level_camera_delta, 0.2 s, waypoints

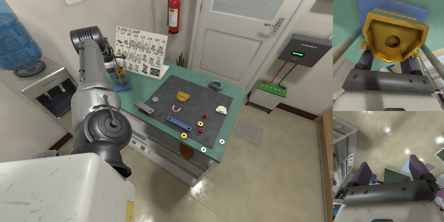R 357 376 -369, 0 100 0, 12 0 -99, 94. L -367 575 764, 0 100 0, 32 0 -95, 66. Base. Head 83 53. Camera 676, 0 80 61, 100 0 0

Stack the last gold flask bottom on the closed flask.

R500500500 L500506501500500500490 B500500500 E500500
